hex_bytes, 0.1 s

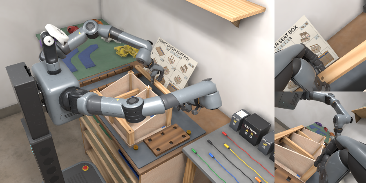R 223 918 1016, -22 95 23, -56 -31 77, 0, tips 24 44 81, 23 47 124, 6 44 75, -13 40 67. L 131 995 1359, -2 100 -1, -85 -2 -53, 27, tips 15 -14 125, 24 -58 126, 6 -57 125, -12 -33 68. Base. Camera 1196, 0 62 78, 100 -1 0

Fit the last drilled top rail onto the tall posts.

800800800800800800FFF80080080080080080080080080080080080081A8BB76380D8007F4DFE800800800800800800800800800800800800800800800
